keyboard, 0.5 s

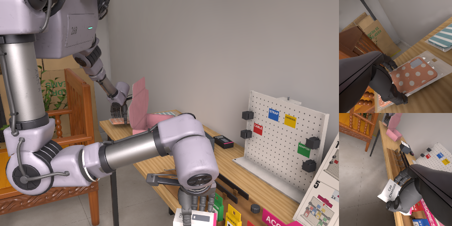R 46 448 593, 0 100 0, 14 0 99, 47, tips 16 14 124, 23 75 126, 5 75 125, -13 75 122, -33 71 109. L -255 557 1592, 5 100 5, 38 3 -92, 76, tips 15 2 124, 24 -89 125, 5 -89 125, -15 -89 122, -34 -77 110. Base. Camera 588, 0 31 95, 100 0 0

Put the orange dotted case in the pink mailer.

R> x15 L> r47 x17 thumb 1 -11 -1 index -1 7 0 middle 0 4 -1 ring 0 1 0
